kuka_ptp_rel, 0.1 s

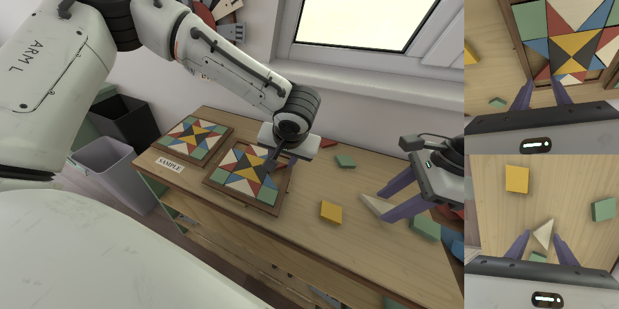R joints 89 47 -84 97 -90 95 -40, 485 -239 43, 0 0 -100, 100 -1 0, 63. L joints 119 16 -119 107 84 -62 92, 502 46 56, 43 0 -90, 0 100 0, 47. Torso joints 294. Base. Head 27 46. Camera 142 36 424, 62 31 -72, 45 -89 0

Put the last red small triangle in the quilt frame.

R: PTP_REL {A1 -0.17, A2 0.01, A3 -0.07, A4 0.01, A5 -0.12, A6 -0.16, A7 -0.02}
L: PTP_REL {A1 -0.12, A2 -0.08, A3 -0.05, A4 -0.03, A5 -0.12, A6 0.03, A7 0.11}
L: GRIP(42.1)
